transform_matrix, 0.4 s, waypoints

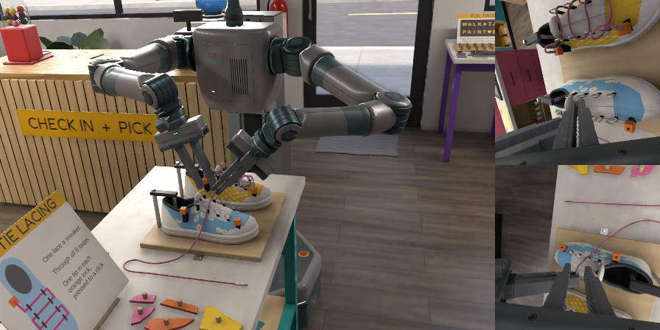R 657 175 1003, -5 36 -93, 13 -92 -36, 26. L 623 192 970, 14 -68 -72, -10 71 -70, 5. Base. Camera 1606 741 1574, -82 -38 -43, -40 92 -6
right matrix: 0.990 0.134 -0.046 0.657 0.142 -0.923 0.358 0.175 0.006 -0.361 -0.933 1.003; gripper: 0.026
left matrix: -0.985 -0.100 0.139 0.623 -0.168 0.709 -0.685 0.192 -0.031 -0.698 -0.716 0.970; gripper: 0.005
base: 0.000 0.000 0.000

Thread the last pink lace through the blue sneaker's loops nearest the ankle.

right matrix: 0.989 0.137 -0.050 0.652 0.146 -0.922 0.359 0.175 0.004 -0.363 -0.932 1.001
left matrix: -0.985 -0.100 0.138 0.623 -0.168 0.708 -0.686 0.192 -0.029 -0.699 -0.715 0.969; gripper: 0.000
